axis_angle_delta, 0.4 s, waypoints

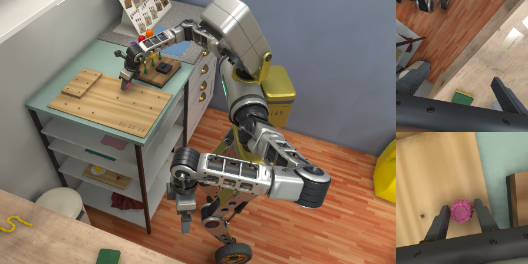R 495 -362 30, 30 -16 -94, -46 -89 0, 44. L 291 431 234, 0 0 -100, 0 100 0, 110. Base. Camera 342 889 1056, -11 -67 -74, -99 11 5

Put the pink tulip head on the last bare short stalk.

right gripper: 4.0
base: 0.0 0.0 0.0
